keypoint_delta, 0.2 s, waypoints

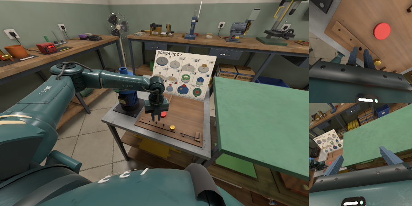R 535 13 -84, 26 50 82, 92 14 -38, 110. L 9 437 354, 1 100 0, 99 -1 16, 20. Base. Head 20 42. Camera 496, 0 67 74, 100 0 0

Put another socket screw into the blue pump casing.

R500500500 L501514500 B500500500 E499500
